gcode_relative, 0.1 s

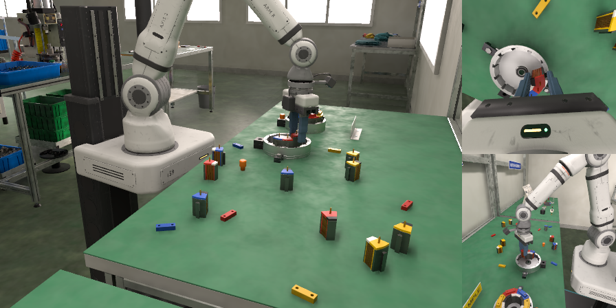R 450 173 59, 0 0 -100, 82 -57 0, 33. Base. Camera 848 -796 389, -50 79 -35, 84 54 1

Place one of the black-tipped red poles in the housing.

G91 G1 X0.2 Y0.1 Z-1.4 A0.0 B0.0 C0.0 S0.0
